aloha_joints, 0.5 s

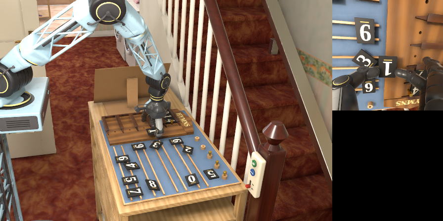R joints 25 49 37 115 -43 30 -56, 640 87 59, -1 13 -99, -12 98 13, 36, tips 0 -32 158, 30 99 174, 0 28 160, -30 99 174. Torso joints 639. Camera 387 -1372 936, 18 87 -46, 98 -19 3
[0.437, 0.860, 0.654, 2.010, -0.753, 0.518, -0.974, 0.24, 0.000, -0.032, 0.158, 0.030, 0.099, 0.174, 0.000, 0.028, 0.160, -0.030, 0.099, 0.174, 0.639]

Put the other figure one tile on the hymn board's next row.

[0.374, 0.853, 0.637, 2.058, -0.754, 0.454, -0.904, 0.14, 0.000, -0.028, 0.156, 0.030, 0.099, 0.174, 0.000, 0.021, 0.158, -0.030, 0.099, 0.174, 0.639]
